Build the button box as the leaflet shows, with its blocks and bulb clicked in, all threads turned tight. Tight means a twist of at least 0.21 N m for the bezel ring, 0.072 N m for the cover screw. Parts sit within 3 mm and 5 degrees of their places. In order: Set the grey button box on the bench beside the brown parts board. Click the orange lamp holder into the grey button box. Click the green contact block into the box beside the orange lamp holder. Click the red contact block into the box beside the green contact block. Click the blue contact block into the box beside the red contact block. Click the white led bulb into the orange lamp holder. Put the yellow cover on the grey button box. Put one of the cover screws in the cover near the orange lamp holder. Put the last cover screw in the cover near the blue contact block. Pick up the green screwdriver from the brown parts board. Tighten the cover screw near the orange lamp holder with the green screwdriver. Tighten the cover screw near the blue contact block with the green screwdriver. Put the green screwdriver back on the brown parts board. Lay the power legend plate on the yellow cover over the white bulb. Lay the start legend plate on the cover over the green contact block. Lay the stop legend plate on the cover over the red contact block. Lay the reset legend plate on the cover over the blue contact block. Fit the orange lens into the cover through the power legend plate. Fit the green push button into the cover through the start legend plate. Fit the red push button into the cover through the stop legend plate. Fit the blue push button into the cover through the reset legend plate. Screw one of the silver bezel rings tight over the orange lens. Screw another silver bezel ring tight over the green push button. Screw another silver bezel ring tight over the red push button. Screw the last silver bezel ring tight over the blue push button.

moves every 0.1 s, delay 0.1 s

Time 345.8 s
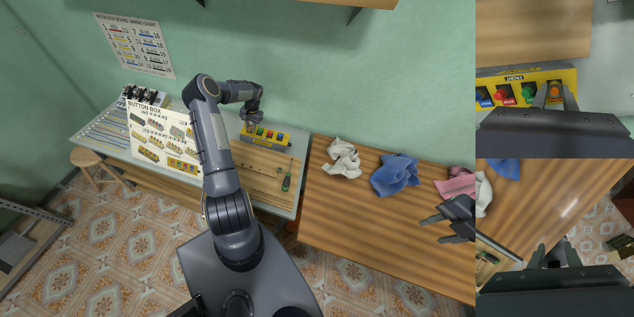C555 R634626274500600500544500410039e597547207 L516670414500600500414500551029e473576358 E560555

L499500499500500500510
L499500499500500500509
hold
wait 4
L500499499
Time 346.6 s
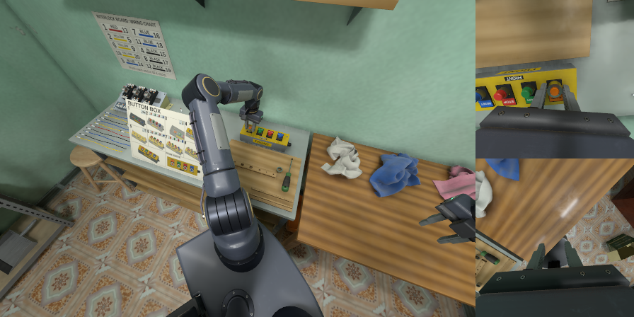C555 R634626274500600500544500410039e597547207 L516670414500600500414500552038e473577358 E560555

L500498499501487500500
L500498499501464500500e504497500
L500498498500446500500
L500499498500440500500
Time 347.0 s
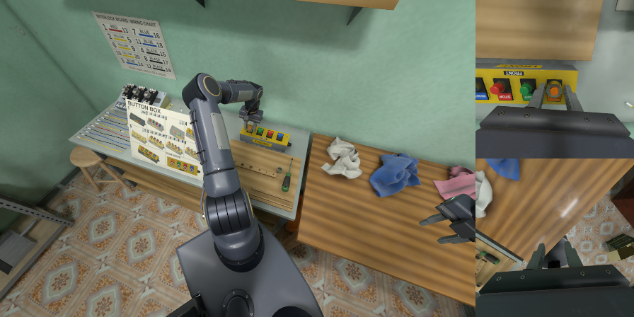C555 R634626274500600500544500410039e597547207 L516670414500600501405500531038e473576358 E560555

L500498499500439500500
L500499499500440500500
L499499499500440500500
L500499499500438500500
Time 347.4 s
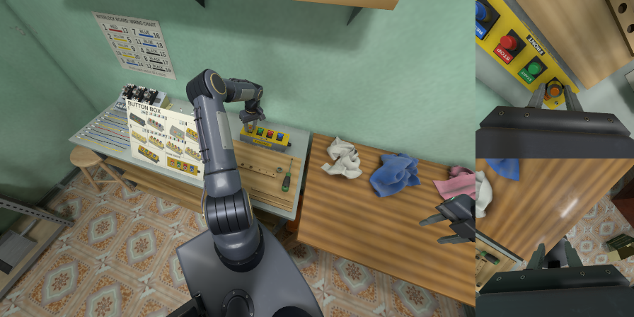C555 R634626274500600500544500410039e597547207 L516670414500600500414500449038e478572357 E560555

L500499498500440500500e510495499
L500498499500440500500
L499498499500440500500
L500498499500439500500
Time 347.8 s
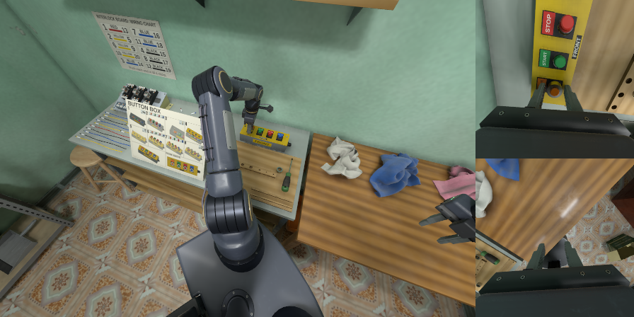C555 R634626274500600500544500410039e597547207 L516670414500600500473500404038e482570357 E560555

L499499498500439500500
L500499499500439500500
L500499499500438500500e511497499
L500499499500440500500
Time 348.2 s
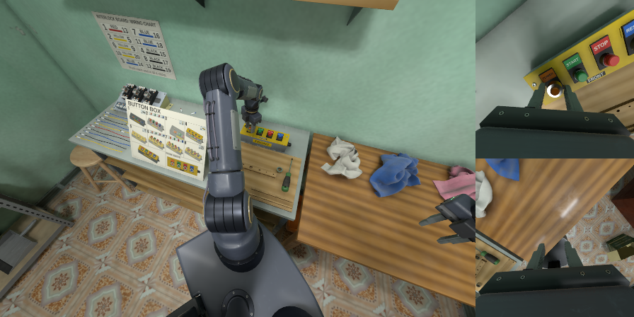C555 R634626274500600500544500410039e597547207 L516670414500600500565500424038e488567355 E560555

L499499498500440500500
L500499498500439500500
L500499499500440500500
L500499499500438500500
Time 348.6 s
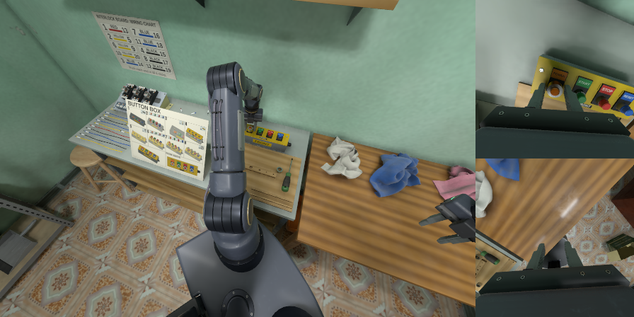C555 R634626274500600500544500410039e597547207 L516670414500600500600500499038e493565355 E560555

L499499499500440500500
L500498499500438500500e512498498
L500498499500438500500
L500499499500440500500
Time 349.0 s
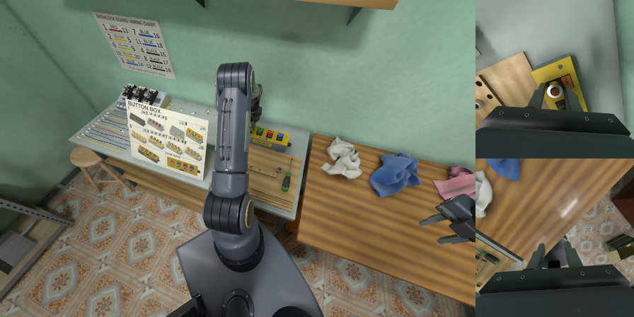C555 R633626274500600500544500410039e597547207 L516670414500600500565500576038e498564354 E560555

L500499498500439500500
L500499499500439500500
L499499499500440500500
L499499499500439500500
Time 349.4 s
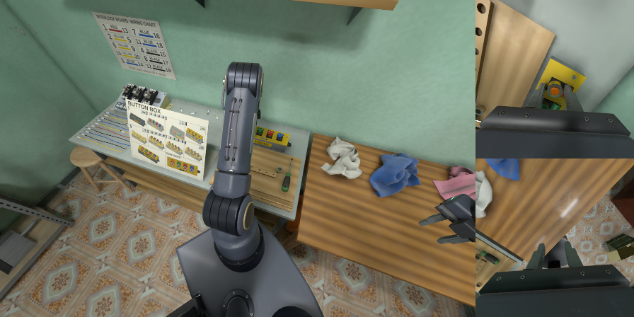C555 R633626274500600500544500410039e597547207 L516670414501600500485500599038e504563353 E560555

L500499498500440501500
L500499498500439501500e515502498
L500499499501451500462
L499499499501474500500
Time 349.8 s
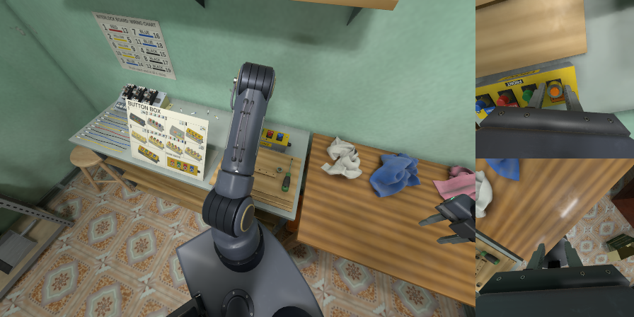C555 R633626274500600500544500410039e597547207 L516670414500600500415500553038e511564352 E560555

hold
hold
hold
hold
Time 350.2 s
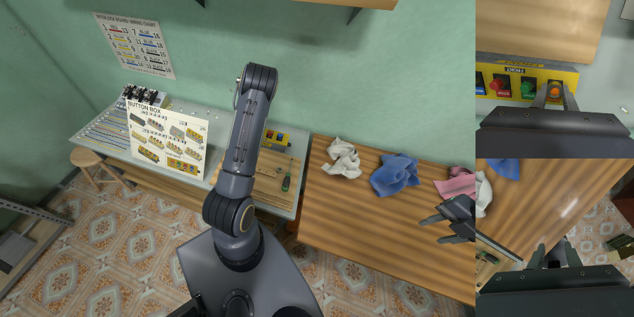C555 R633626274500600500544500410039e597547207 L516670414500600500405500532029e512564351 E560555

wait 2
L500499499500524500500
L500499499500548500500
L499499499500559500500
L499499499500559500500
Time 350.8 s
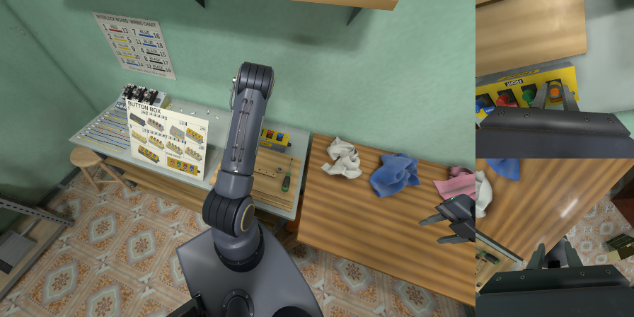C555 R633626274500600500544500410039e597547207 L516670414500600500421500561029e510564352 E560555

L499499499500560500500
L500499499500559500500
L500499499500559500500
L500499499500561500500e483502504
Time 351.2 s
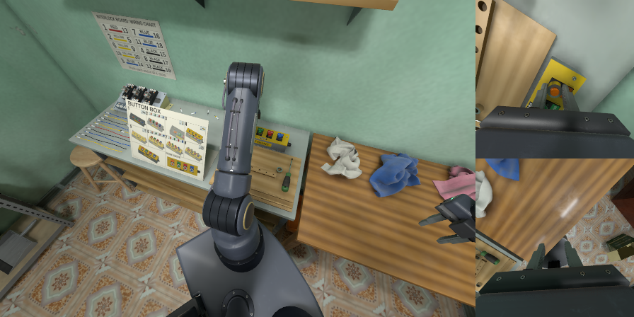C555 R633626274500600500544500410039e597547207 L516670414500600500503500600029e504564353 E560555

L499499499500560500500
L499499499500559500500
L499499499500559500500
L499499499500560500500
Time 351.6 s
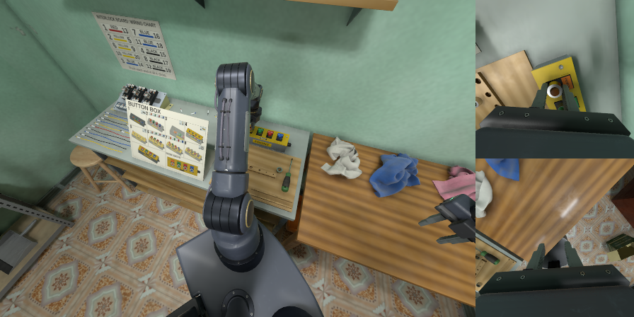C555 R633626274500600500544500410039e597547207 L516670414500600500577500563029e498564354 E560555

L499499499500560500500
L499499499500560500500
L499499499500560500500
L499499499500560500500e485506503
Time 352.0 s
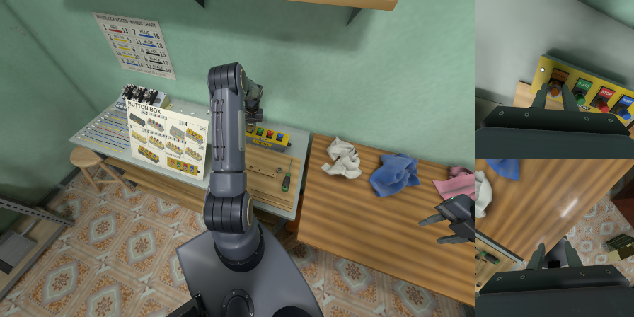C555 R633626274500600500544500410039e597547207 L516670414500600500598500482029e492566355 E560555

L499499499500559500500
L499499499500561500500
L500499499500559500500
L500499499499560500500
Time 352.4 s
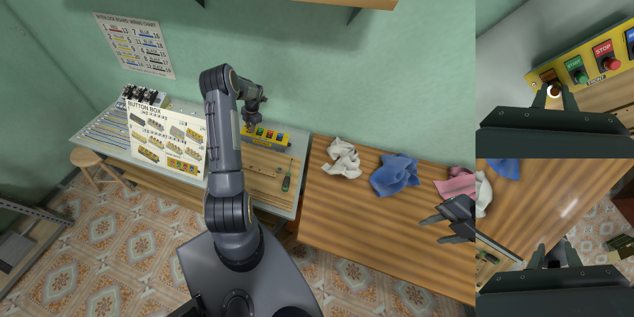C555 R633626274500600500544500410039e597547207 L516670414500600500552501414029e487567356 E560555

L500499499499560500500
L500499499500561500500
L500499499500561499500e486509503
L500499499500561500500
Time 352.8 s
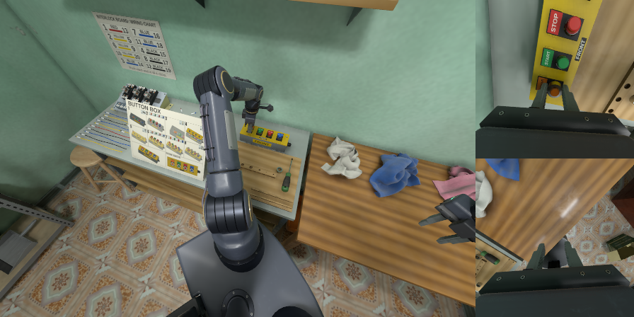C555 R634626274500600500544500410039e597547207 L516670414499600500481500402029e483570357 E560555

L500499499500560500500
L500499498500560500500
L500499498500559500500
L500499498500561500500e488511503
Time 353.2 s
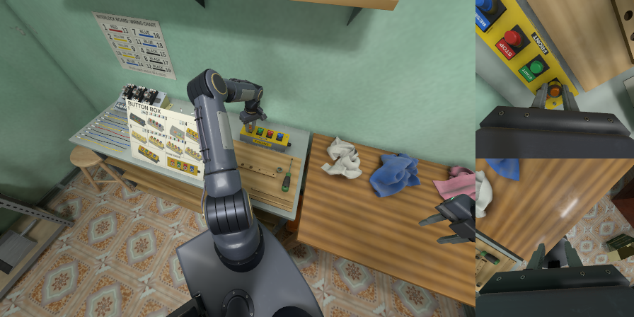C555 R634626274500600500544500410039e597547207 L516670414500600501408500460029e478573357 E560555

L500499498500560500500
L500499498500556500500
L500499498500537500500
hold
